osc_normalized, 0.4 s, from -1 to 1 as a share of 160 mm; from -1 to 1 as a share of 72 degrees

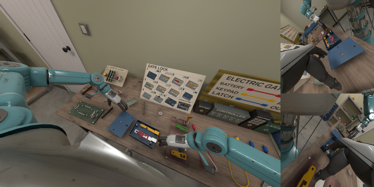R 278 -52 73, 0 0 -100, -13 99 0, 89, tips 15 -5 124, 21 98 126, 4 99 126. L 346 328 91, 0 0 -100, -8 100 0, 96, tips 16 13 123, 22 -106 124, 4 -107 126. Base. Camera 104 35 620, 59 30 -75, 45 -89 0

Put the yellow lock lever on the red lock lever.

[-0.012, -0.314, -0.117, 0.002, 0.005, 0.026, -0.85, 0.000, 0.000, 0.000, 0.000, 0.000, 0.000, 0.000, 0.000, 0.000, 0.000, 0.000, 0.000, 0.000, 0.000, 0.000, -1.00, 0.000, 0.000, 0.000, 0.000, 0.000, 0.000, 0.000, 0.000, 0.000, 0.000, 0.000, 0.000]
